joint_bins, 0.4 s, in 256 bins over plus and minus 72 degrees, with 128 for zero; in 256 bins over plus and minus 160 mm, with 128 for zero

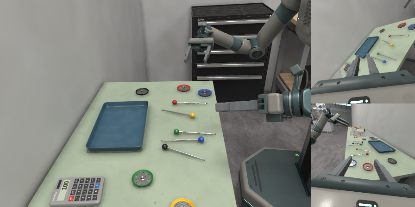R joints 19 21 -12 105 -92 75 -51, 571 -61 123, 16 94 -30, 98 -18 -6, 88. L joints -4 20 59 126 -100 87 -66, 461 507 205, 89 -32 -31, -44 -75 -49, 27. Torso joints 776. Camera 508 1147 609, 20 -83 -52, -98 -19 -7

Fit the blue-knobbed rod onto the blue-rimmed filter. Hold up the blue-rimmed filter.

117 112 109 151 61 131 169 175 127 144 100 130 104 129 94 52 128
